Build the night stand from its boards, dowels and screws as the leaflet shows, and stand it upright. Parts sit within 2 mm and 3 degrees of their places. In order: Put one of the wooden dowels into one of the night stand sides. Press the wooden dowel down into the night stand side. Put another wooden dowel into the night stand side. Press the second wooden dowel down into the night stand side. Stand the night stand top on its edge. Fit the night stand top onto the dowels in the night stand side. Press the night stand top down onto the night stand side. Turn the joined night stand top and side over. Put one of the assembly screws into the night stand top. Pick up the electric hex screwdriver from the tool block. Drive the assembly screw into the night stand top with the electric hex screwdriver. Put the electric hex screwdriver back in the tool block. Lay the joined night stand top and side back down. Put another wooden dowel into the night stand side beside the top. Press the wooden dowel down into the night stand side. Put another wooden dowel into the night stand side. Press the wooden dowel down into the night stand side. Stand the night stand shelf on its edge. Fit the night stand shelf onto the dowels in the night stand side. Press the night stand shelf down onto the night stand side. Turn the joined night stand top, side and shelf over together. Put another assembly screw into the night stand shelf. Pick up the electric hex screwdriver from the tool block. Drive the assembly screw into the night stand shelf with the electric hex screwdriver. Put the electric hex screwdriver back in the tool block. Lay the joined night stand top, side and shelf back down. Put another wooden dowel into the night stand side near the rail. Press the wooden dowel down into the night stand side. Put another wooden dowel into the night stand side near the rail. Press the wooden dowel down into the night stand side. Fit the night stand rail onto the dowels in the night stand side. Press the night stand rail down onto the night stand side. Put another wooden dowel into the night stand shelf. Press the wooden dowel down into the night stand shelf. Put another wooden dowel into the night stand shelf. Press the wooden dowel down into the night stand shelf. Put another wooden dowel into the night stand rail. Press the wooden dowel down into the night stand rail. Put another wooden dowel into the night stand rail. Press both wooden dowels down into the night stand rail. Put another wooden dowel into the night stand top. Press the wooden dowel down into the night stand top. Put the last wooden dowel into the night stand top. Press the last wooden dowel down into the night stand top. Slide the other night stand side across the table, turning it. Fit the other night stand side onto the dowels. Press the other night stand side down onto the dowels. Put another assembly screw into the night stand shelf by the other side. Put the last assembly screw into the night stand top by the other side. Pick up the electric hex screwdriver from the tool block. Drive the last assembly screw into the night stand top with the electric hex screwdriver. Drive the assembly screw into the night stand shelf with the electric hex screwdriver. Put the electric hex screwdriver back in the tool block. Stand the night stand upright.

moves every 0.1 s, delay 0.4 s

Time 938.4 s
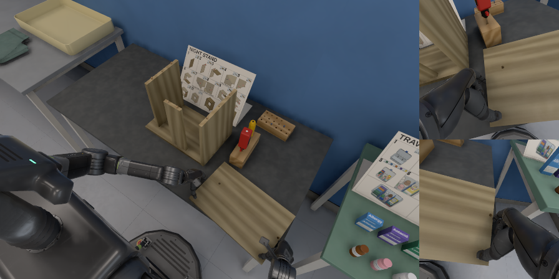C556 R557760292470593519582515555057t515499624i511600623m506543574r490540566l479539560e519685203 L487760356522593472453485413056t515500624i511403624m506457574r490460566l478461560e386705361

Ri509484504
Ri509482504 Li509508503
Ri510481504 Lt501501500i510508503
Ri510480504 Li511509503
Ri511478504 Li511509503
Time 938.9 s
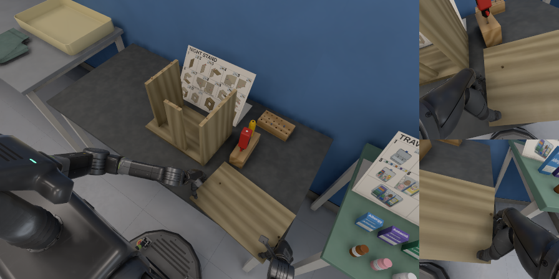C556 R557760292471594519583515553058t515499624i511602623m506543574r490540566l479539560e518686203 L487760356522594472454485412056t515500624i511402624m506457574r490460566l478461560e387704361

Ri511477504 Li512510503
Ri512477504
R489497507i512476503 L507498491i513511503
R489492507 L506492492t500500501
R489485507i512477503 L505485492i513513503
R490478507i512480502 L506477490t500499500i514515502
R490473506 L506470488i514516502
R489470505i511484501 L507467487t500489501i506518503m500500499r500500499l501499499
R488474506i511485501 L507472487t501472500i504532501m500500497r500500497l501499497
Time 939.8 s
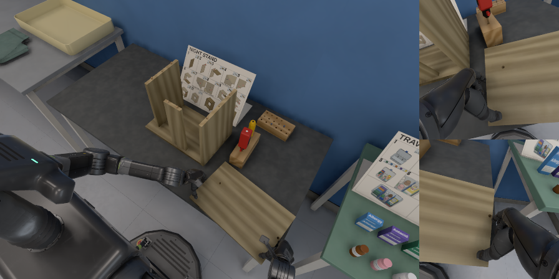C556 R557759292471594519583516553054t515499624i512594625m506543574r490540566l479539560e519685202 L487760356522594473455485412058t515502624i512401625m506457574r490460566l478461560e387704361

Ri511486500 L507481488t501469499i504535501
R489493508i511487500 Lt500483499i505527501m500500497r500500497l501500497
Ri511487501 Lt499501500i504515501m500500497r500500497l500500498
Lt498511500i503508500m500500497r500500497l500500498
Lt498514500i504505500m500500497r500500497l500500498
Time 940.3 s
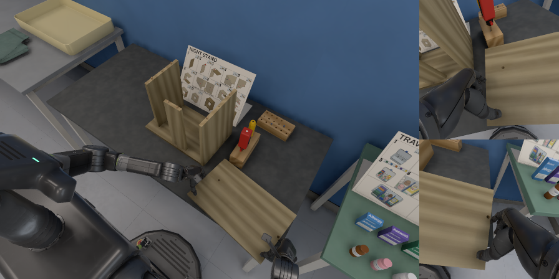C556 R557749291471594518583516553052t515499624i515590626m506543574r490540566l479539560e521679199 L486750356521594472456484412047t516492626i511404625m506457573r490460565l479461558e386703363

Ri512484501 Lt499513500i504504500m500500497r500500497l500499498
Lt499511500i504505501m500500497r500499498l500499498
Lt499508500i504507502m500499499l500499499
Lt499506500i504509502m500500501r500499501l500500501
Li505510503m500500503r500500502l500501502
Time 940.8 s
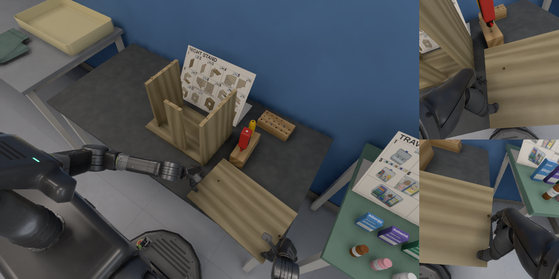C556 R557749291470594518583516553054t515499624i515594625m506543574r490540566l479539560e521678199 L486749356521594472455484412038t516484625i511406625m506456568r490460560l479460555e386703364

Ri510487501 Lt500503500m500500503r500500503l501501503
R491495508i509488501 Lt500501500m500500503
Re510487501 Lt500498500i505516504
Ri509489502e517477502 Lt500492500i505521504m500500499r499500499l500499499
Re521471504 Lt500488500i505525504m500500497r499500497l500500498
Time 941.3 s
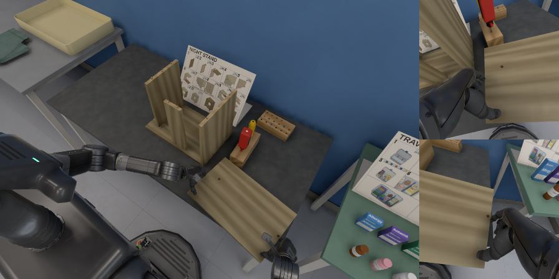C556 R556749291470594518583516553053t515499624i516592626m506543574r490540566l479539560e521678199 L486749356521594472455484412055t515496625i510397623m506456567r490459560l478460554e386703364

Ri509489502e519472505 Lt500491500i505523503l500500498
Re517475507 Lt500499500i505516503m500500497r500499497l500499498
Re514478507 L508493490t499504500i504512502m500500497l500499498
Re512481507 Lt499506500i504509502m500499498
Ri509486501e511483507 Lt499506500i504509502m500500501r500500501l501500500
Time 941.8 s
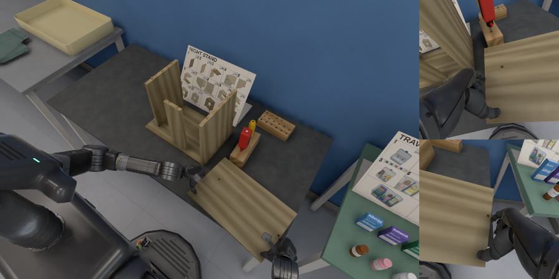C556 R556749291470594518583516553055t515499624i516595626m506543574r490540566l479539560e526672199 L486749356521594472456484412049t516492625i510399623m506456568r490459560l479460555e386703364

Re510485507 Lt499505500i504509502m500500503r500500502l501501502
Ri509486501e508488506 Lt500504500i505509503r500500503
Re507489506 Lm500500503l500501503
Re506490505 Lt500501500i505511503m500500503r500501502
Ri508488501e506490506 Lt500496500i505517503m500500502
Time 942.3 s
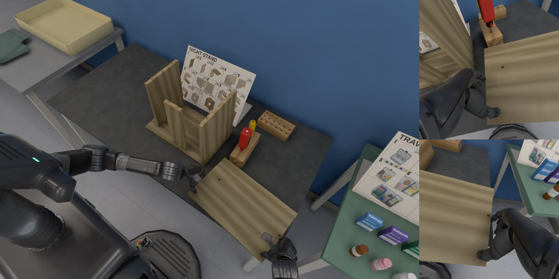C556 R557749291470594518583516553055t515499624i516595626m506543574r490540566l479539560e532662202 L486749356521594472455484412051t515494625i511399623m506456565r490458558l478459552e386703363

R490494508 L507491491t500489500i505523504m500500499r500500499l500500499
R489484509505496502500e504487502 L508481490499505495500t500482500i505530503m500500497r500499498l500499498
R488471510506496503500i508489502 L509468489498505494500t500489500i505523503r500500497l501499498e504494508
R488454510507496503500 L508452490498505493500t499499500i504516502m500500497r500499497l501499498e505490512
R487443509507495503500 L507441490498505493500t499506500i504510502m500500497l500499498e507487514
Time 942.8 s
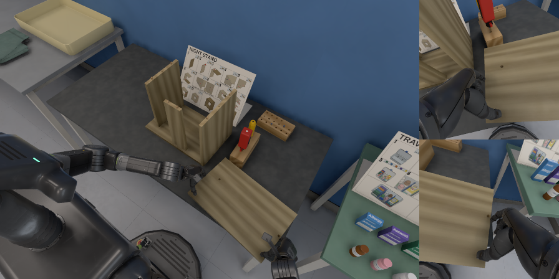C556 R557749291470594518583516553054t515499624i516593625m506543574r490540566l479539560e536656205 L486749355521594472455484412056t516497625i510397623m506456570r490459562l478460556e386703364

R488437508507495503500 L506435491498505493500t499509500i504508502e509486514
R489436508507495504500i511484502 L505434491497505493500t499508500i504507502e511485514
R490437508506495504500i511483502 L504435491497505493500t499506500i504508502m500500502r500500501l501501501e512484514
R490436508506495503500i511483502 L505434492498505493500t499505500m500500503r500501502l501501502
R491437509505495502500 L505435494t500501500i505513503m500500504r500501503l501501503
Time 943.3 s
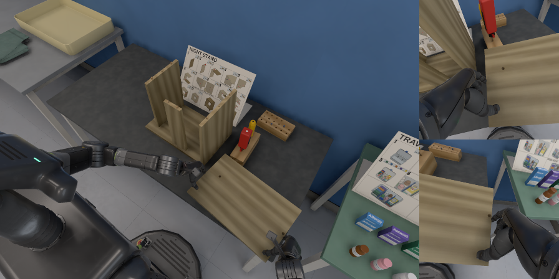C556 R557735291469592522584516552056t515499624i513597625m506543574r490540566l479539560e536646202 L487736355525592470455484412042t516487625i511404625m506456565r490458558l479459553e387700367

R492437511i511484502 L507435496t500494500i505519503m500500502l500500501
R495440515 L509438498t500486500i505526503m500500499r500499500
R498442518i511484502 L511440501t501479499i506533502m500500497r500499498l500499498e528472513
R500444523 L514442505499505497500t500489499i505526502r500499497e527469513
R501445526503494502500i511483502 L515444508t499500500i504517502m500500497l500499498
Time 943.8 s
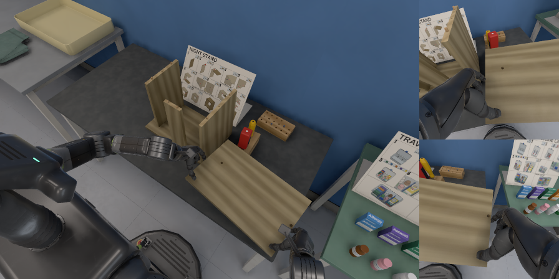C556 R557707291466590527583516553055t515499624i514595625m506543574r490540566l479539560e531632194 L487707356530590468455484412054t515496625i510398623m506456567r490459560l479460554e392692374

R498448531503493502500 L513447511t498509500i504510501m500499498r499499498l500499498
R493453535i511482502 L507452515500505496500t499512500i504507501m500499498e507463517
R481467542503492501500 L495465522t499511500i504507501m500499500e488470519
R469481549 L482479529t499508500i504509502m500500502r500501501l501501501
R460491553i511481501 L473491533500504497500t499506500i504510503m500501503r500501502l501501502
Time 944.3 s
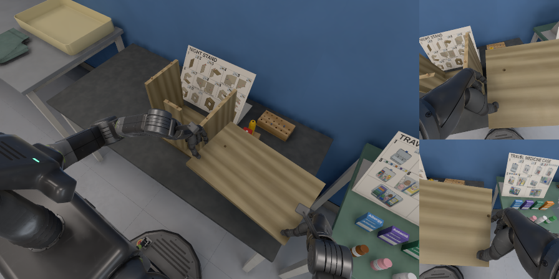C556 R561681296466590527584516552055t515499624i514596625m506543574r490540566l479539560e531633195 L490681361530590468456483412034t517480625i511407625m506456565r490458558l478459553e404679380

R458494553503493500500 L470495534i504510503m500501504r500501503l501502503
R458496551503492501500 L471496533501504497500t500503500i505511503m500501504r500501503l500501503
R459497551503492501500 L472496532t500498500i505517504
R459497550i511485501 L473496532500505497500t500493500i505522504m500499500
R459496551503493500500 L473496532500505497500t500486500i505529504m500499498r500499498l501499499
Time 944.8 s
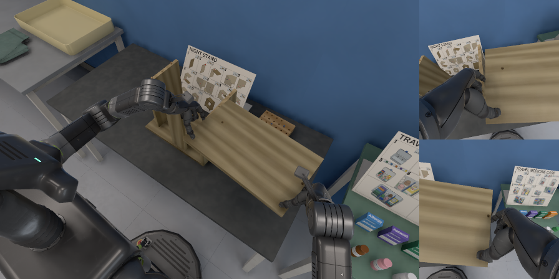C556 R557669313465590527583516554055t515499624i514594625m506543574r490540566l479539560e542646213 L485669376531589468458483411053t516495625i510397623m506455565r490458558l479459552e397668387

R458496552503492501500i511485502e503508556 L472496533t500487500i505529504m500500497l501499498
R457496552i512485502 L473496532501505497500t499495500i505522504m500500497r500499497
R456496551503492501500i512484502 L473496532501505497500t499504500i505516503m500500497r500499497l500500498
R456496551 L474496531501505497500t499507500i505512503
R457496551503492501500i512482502 L475497531501505497500t499508500i504511503r500500499
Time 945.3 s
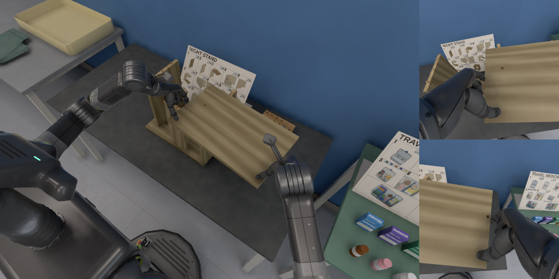C556 R543669335464590526581516556054t515499624i515593625m506543574r490540566l479539560e547655237 L469669396532589469460483410050t516491625i510397623m506456568r490459560l478460555e379668390

R457496550503492501500i512481502 L475496531500505497500t499507499i504511502m500500501r500501501l500500501
R457496550 L475496532500505497500t499506500i505512503m500500503r500501503l501500502
R457496550503492500500 L476496532501505497500t500503500m500501504l501501502
R458496549i512481502 L476496531501505497500t500502500i505514504r500500503l501501502
R457496549504492501500 L476496532501505497500t500498500i505517504m500500502
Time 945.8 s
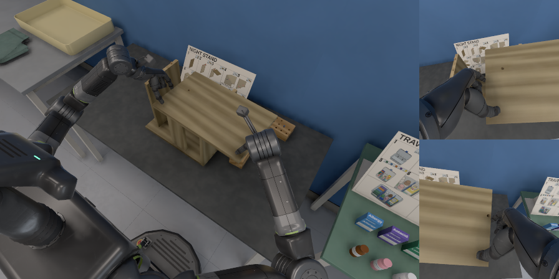C556 R529669357464590525580517557056t515499624i515596625m506543574r490540566l479539560e545656262 L454669416533590470462483409050t516491625i510398623m506456564r490457557l478459552e365667389

R457496549504492501500e474494545 L477496532501505497500t500492500i505523504
R458495548504492501500e472491544 L477496531501505497500t500485500i505530504m500499498r500500498l500499499
R460494544504492501500e472490540 L480496528501505497500t500489500i505527504m500500497l500500498
R463495539504492501500e475489533 L483496525t499498500i505521504m500500497r500499497l500500498
R467497532e478490527 L489497519t499505500i504515503m500500497r500499497l500499498
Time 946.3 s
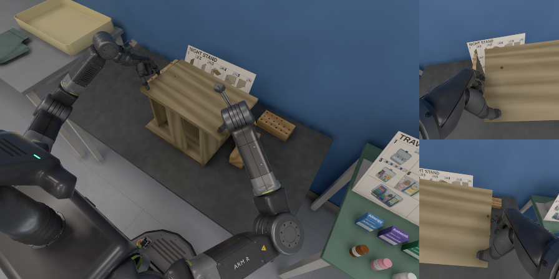C556 R514670379463590524579517559055t515499624i515594626m506543574r490540566l479539560e537656285 L438670436534589470464483408056t515496625i510394622m506456568r490459561l479460555e357663389

R472499525 L494499512502506497500t499508500i505512503
R479501515503493501500i512482501 L501501503t499508500i504511503m500499500r499500500
R484501508 L507502496t499506500i504511503m500500502r500500502l501501501
R487500503 L510501492t500505500i505511503m500501503r500501503l501501502
R487498502 L511499491t500499500i505517503m500501503
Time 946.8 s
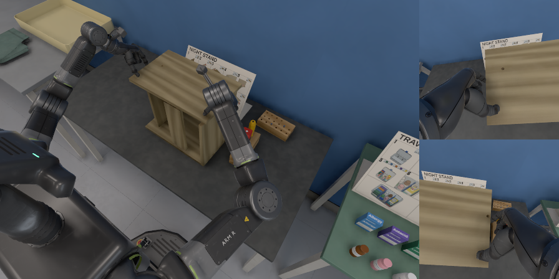C556 R502670399463590523577516561055t515499624i515594626m506543574r490540566l479539560e526650301 L424670454534589471466482408044t516487625i511400624m506456565r490458558l478460553e356659389

Lt500491500i505524504m500500501l500500501
Ri510485501 Lt500481499i505533503m500499499r500500499
R487495502 L511496491500506497500t500482499i505533503m500499498r500499498l500499498
Ri510485501 Lt500494500i505524503m500500497r500499497
Lt499505500i504515502m500500497l500499498
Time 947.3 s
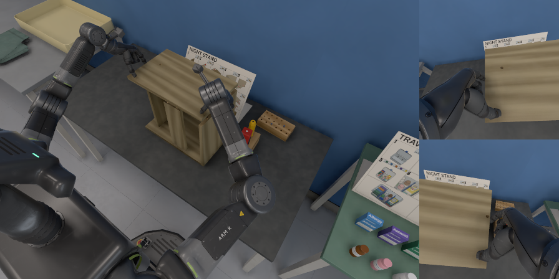C556 R500673402463590522577516562054t515499624i516592626m506543574r490540566l479539560e523651303 L421673457534590472467483407055t516496625i510395622m506456567r490459560l479460554e356660389

Ri510484501 Lt499510500i504510501r500499498
Lt498512500i504508501
L512494491t499511500i504507502m500500501r500500501l501500501
Lt499508500i504509502m500500503r500501502l501501502
Ri509484501 Lt500505500i505510503m500501504r500501503l501501503
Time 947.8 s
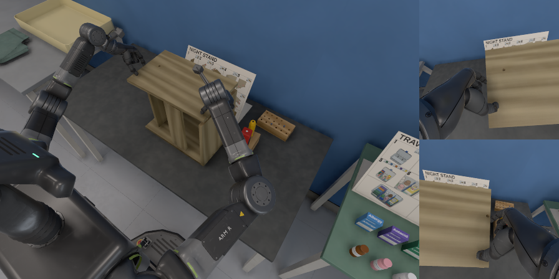C556 R500673402463590523577516561055t515499624i516595625m506543574r490540566l479539560e524651303 L421673457534589471467483407036t517481625i511405625m506456564r490458557l478459552e356660389

R488494502 Lt500506499i506510503m500501509r500502508l501502507
Ri509485502 Li507514503m500501508
R488495502t499501500 L511496492i507516504m500500506l500501504
R487497500504494501500 L511497492502507497500i508520505
R487499499505495501500 L511498491i509521505
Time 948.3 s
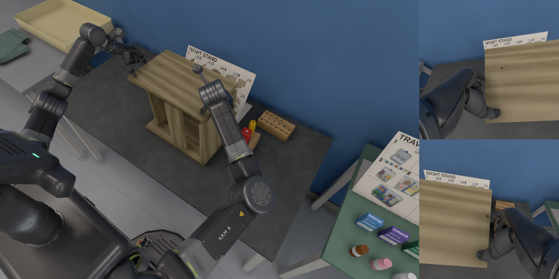C556 R500673402463590523577516562055t516499624i516594625m506543574r490540566l479539560e523651303 L421673457534589471467483407055t515496625i510396622m506456566r490458559l479459553e356660389

R487500499t498501500 L511499491503507497500i509523505
R487499500505495501500i509485501 L511498491502507497500i510524504
Li510524503
Li510524503
R487494502i509485502 Li511523503
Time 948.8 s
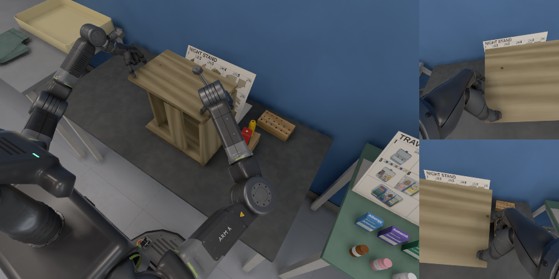C556 R500674402463590524577516561054t515499624i516594626m506543574r490540566l479539560e524652303 L422674457535590472466484407059t515501624i510397623m506457574r490460566l479461559e355660389

Rt501500501
Li511522502
Ri510483502
Rt501500500i508487502 Li512520502
Rt501509501i504486502m500500499r500500499l500500499
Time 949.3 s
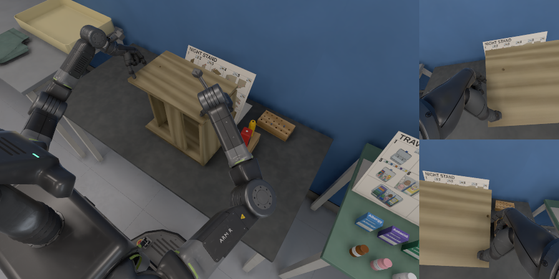C556 R500676401463589525578515561055t514500624i514595625m506543574r490540566l479539560e524654302 L421675457534590473465486407055t515501624i511404624m506457574r490460566l479461559e355661389

Rt501519500i503478501m500500497r500500497l500500497 Li513519501
Rt501525500i505470501l501500497 Li512518501
Rt500518499i505472501m500500497r500500497
Rt500505499i505480501m500500497r500500497l501501498 Li512517501
Rt499493500i504488501m500500497l500500498
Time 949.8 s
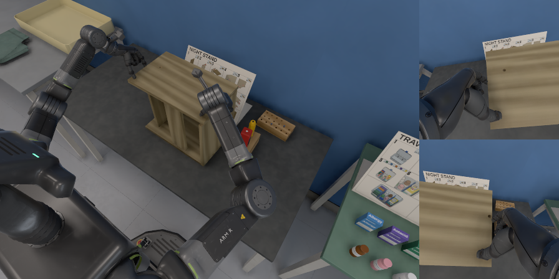C556 R500675401463589525578515561052t515503625i511597624m506544573r490540565l479539559e524654302 L422675457534590473465486407053t515501624i513408626m506457574r490460566l479461559e355661389

Rt499490500i504491501m500500497r500500497l500500498 Li513516501
Rt499487500i504494501m500500497r500500497l500500498
R486493503t499490500i504493502m500500497l500501498 L512496492i513516501
R486492504502494500500t499492500i504492502m500501498r499501499 L511497494499507496500i513515501
R486492505t499492499i504494501m500500506r499500506l500499505 L512497496
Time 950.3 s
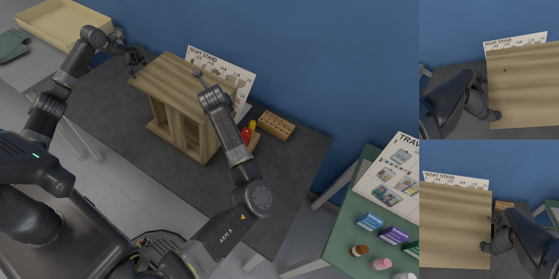C556 R500675401463589526578515561035t516518625i511593625m506544568r490540561l479540555e525654302 L421675457534590474465486407054t515501624i513408626m506457574r490460566l479461559e355661389

R486494506502495500500t500493499i506493502m500501507r500501505 L512496497
R487496505i506489503m500500506r500500504 L512495497i512514501
R486495504i507482505m500500504r500500502l500500502 L511494496501507497500
Ri508479505r500500502l500500502 Li510512501
Ri509476505r500500502
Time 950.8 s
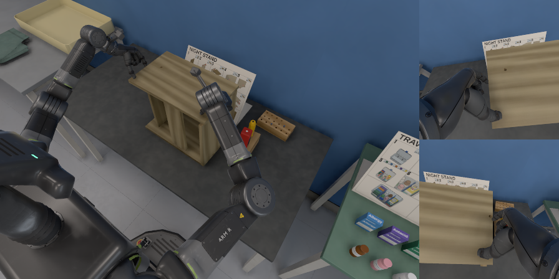C556 R499674402464590526578514561056t515503625i510605622m506544569r490540562l479539556e524653303 L421675458535590472464485408054t516501624i516408626m506457574r490460566l479461559e356661389

Ri510473505 Li509511501
Ri510471505 Li509511501
Ri511470505 Li509510501
Ri511469504
Ri511469504 Li509511502
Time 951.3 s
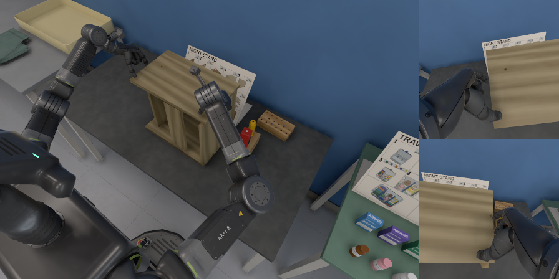C556 R499674403465590526579514559060t515500624i510606621m506544574r490540566l478539560e523652304 L422675459534590472463486408054t515501624i517408626m506457574r490460566l479461559e357660389

Ri511469503 Li509512502
Ri511470502 Li509513502
hold
Ri512475500 Li511516502
hold
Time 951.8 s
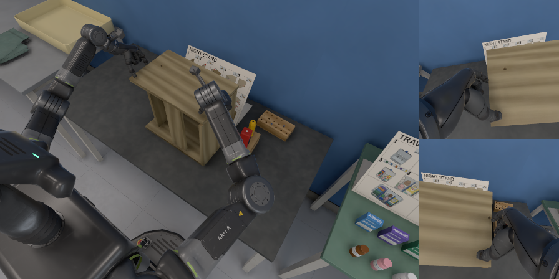C556 R499674403466590526580513559056t515499624i511597624m506544574r490540566l478539560e523652304 L422675459535590472463486408056t515501624i516403625m506457574r490460566l479461559e357660389

Li511517502
Ri513476500 Li511518502
Ri513477501
Ri514477501 Li511518502
R487497502 L510495490i511519502
R488498502 L509495490
R489499501i515477501 L508496490
R489499501i514478501 L508496490i510518502
R489500501 L508498491i510519502
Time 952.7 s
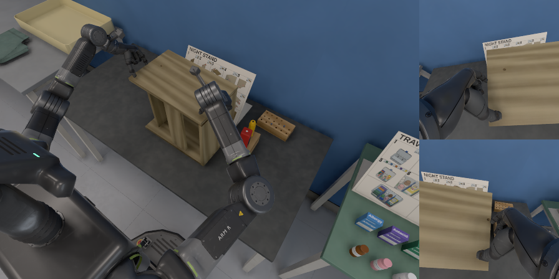C556 R499674403466590526579513559054t515499624i512592625m506544574r490540566l478539560e523652304 L421675460535590473464486408056t515501624i514403625m506457574r490460566l479461559e357660389

R488500501 L508499491
R487500501i511481500 L508501492i510520502
R487500502 L508501492
R486500502i510483500 L508500492i510521501
R486500502i509484500 L508500492
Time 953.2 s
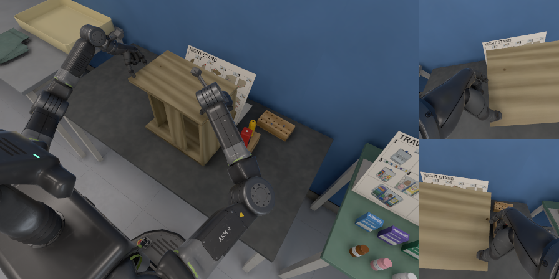C556 R500675402466590526579513560053t515499624i515591626m506544574r490540566l478539560e523653303 L421675459535590472463486408056t515501624i515404625m506457574r490460566l479461559e356661389

R486500502
Ri509485501 Li508521501
Ri508486501
Ri508487501 Li507521501
Ri508487501
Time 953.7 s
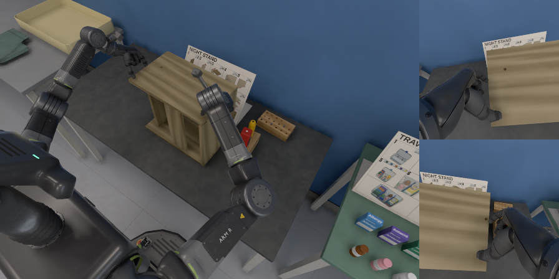C556 R501676402466590527579512560053t515499624i517590626m506544574r490540566l478539560e524653302 L420677459535590473463487408055t515501624i517404625m506457574r490460566l479461559e356661389

Ri508488501 Li506522501
hold
Ri507489501
hold
Ri507490501 Li506522501
Ri508490502 Li505523501
Ri508491502 Li505523502
R489500501i508491502 L507499492
R493500499 L503499495
R497500497i508491501 L500499498
R500499495 L497498499
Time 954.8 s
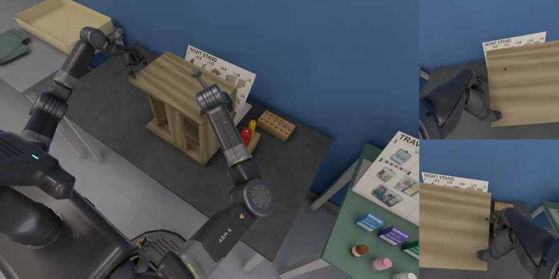C556 R500675402466590527579512560054t515499624i516592626m506544574r490540566l478539560e524653303 L420677459536590473462487408055t515501624i516405625m506457574r490460566l479461559e356661389

R502496494i506492501 L497497499i504516500
R502493493i506493501 L496494499499503499500i503511499
R502492493i501496500 L497493499i501505499
R504495495i494506499 Li500498499
Ri492508498 Li497487500
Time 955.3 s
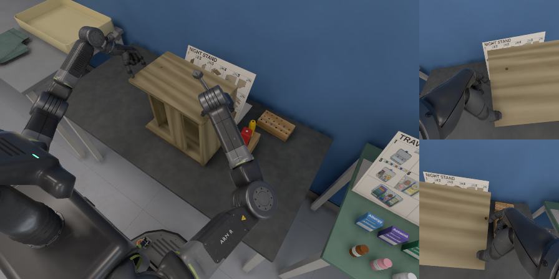C556 R501676401464590526577513562053t515499624i519592626m506544574r490540566l478539560e525654301 L419677461535589472460487409049t515501624i519417627m506457574r490460566l479461559e356661389

Ri494507499 L501498499i495484499
Li495487499
Li497493499
hold
R500499497 L500498497
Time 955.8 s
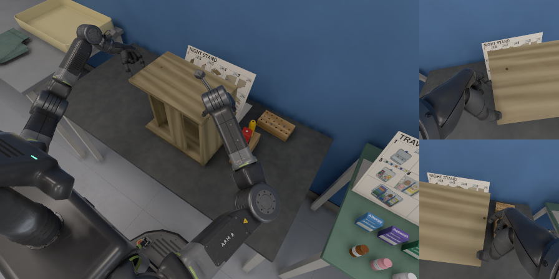C556 R502674399463589526575513564053t515499624i517592626m506544574r490540566l478539560e526654300 L418675461536589470458487410050t515501624i519416627m506457574r490460566l479461559e357660389

R501499495 L500497496
L500497496
hold
hold
hold
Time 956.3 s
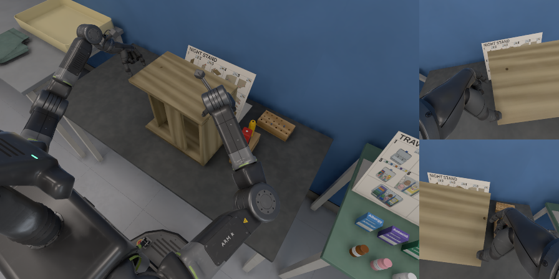C556 R502674399463589526575513564055t515499624i515594626m506544574r490540566l478539560e526654300 L418675461536589470458487410054t515501624i515406625m506457574r490460566l479461559e357660389

R500492498t500505500i500498499 L500492498t500495500i500504500
R500486498t500511500i500492499 L501486498t500489500i500509500
R497480497500497498500t500513500i500489500 L503480494502503501500t500487500i500512500
R494480496499494495500t500512500i500487500 L505480489504506503500t500488500i500511500
R491486496498490493500t500511500i500487500e499485504 L507484484507510504500t500489500i500512500
R489494495498488491500t500510500i500488500 L508492481508512505500t500490500i500512500
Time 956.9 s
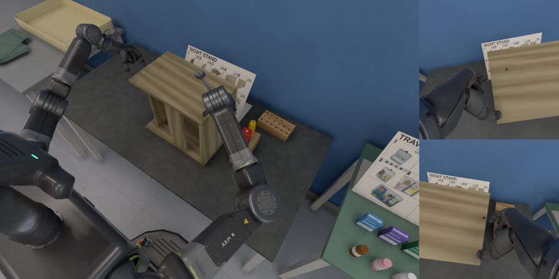C556 R502672399463589525575513564051t515502624i515593625m506544574r490540566l478539560e527654299 L418674460536589470458487410051t515498624i515409626m506457574r490460566l479461559e356660389

R488499495498486491500t500509500i500488500 L510498479508514505500t500491500i500512500
R488500494498486491500t500508500i500489500 L510500479508514505500t500491500i500513500
R488501494497486491500t500509500i500490500 L510500479508514505500t500491500i500506500
R488502494497486490500t500509500i500495500 L510500479509513505500t500494500i500503499
R487501494498486490500t500503500i500497500 L510500479509514505500t501488497i502515496m500500499r500500499l500500499
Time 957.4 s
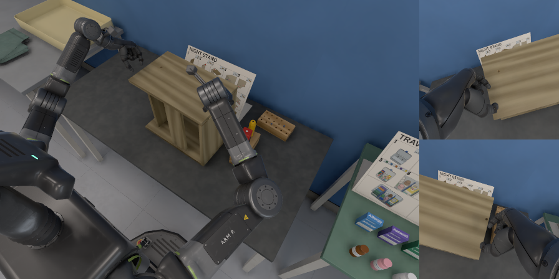C556 R498667397469593518567508574023t515520624i515573625m506544574r490540566l478539560e527648301 L420668455527593474447492416023t515480624i515428626m506457574r490460566l479461559e356658390

R488501494498486491500t500501500 L509499479509514505500t500499500i500502500m499500500r500500501l500500501
R488501494498486491500t500505498i501492498m500500499r500500499l501500499 L510499479508514505500t500498500i500501500m499500500r500500501l500500501
R488501494498486491500t500502500i500499500m500499500r500500501l501500500 L510500478508514505500t501484495i502513495m500500498r500500499l500500499
R488501494498487490500t500505499i500495499m500500499r500500499l500500499 L510500478508514505500t499501501i499497501m501500500r499500500l501500500
R488502494498487490500t501510497i502490497m500500497r500500497l500500498 L509500479508513505500t499504501
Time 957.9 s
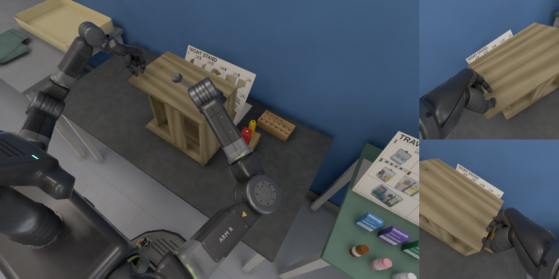C556 R493668395481598508549502587007t515530624i515562625m506544574r490540566l478539560e526646302 L424669446514598484429498429001t516466623i516444624m506457574r490460565l479461559e354660389

R489506494498488492500t500499501i500503501m500500501r500500501l500501500 L508504481507512504500m500500501r500500501l500500501
R490509495498490494500r500500501l500500501 L507509484506510504500t500503501
R494511497499494496500t499494502m500500502r500500502 L504511490504506502500i500499500
R498510498i499503500 L502509495
R501508498 L500507498
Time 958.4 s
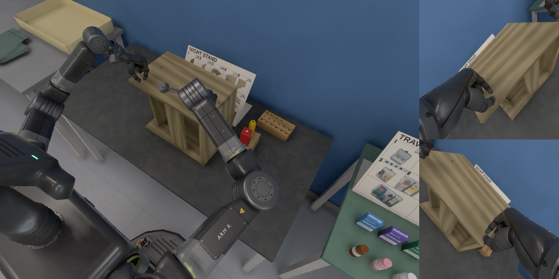C556 R488669393496600502528500596000t516539622i517552623m506544572r490540564l479539558e524644304 L428669437503600495415500447003t515466624i516441625m507456574r490460566l479461560e353661388

R501507498 L501506498
R500508498 L500508498
R500511497 L500511498
R500515497 L499516497
R501521496e502508497 L499521496
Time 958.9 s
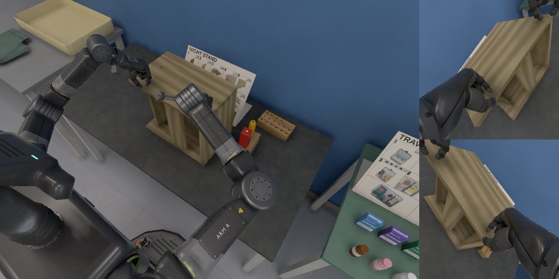C556 R486674392500600500521500598004t515533624i516561625m506544575r490540566l478539560e524646304 L430674434500600500412500453005t515468625i516439625m506456574r490460566l479461560e351663387

R501525496 L499525496
R501527496 L500527496i500499501
R501527496i500500501 L500527497
L501526497
hold
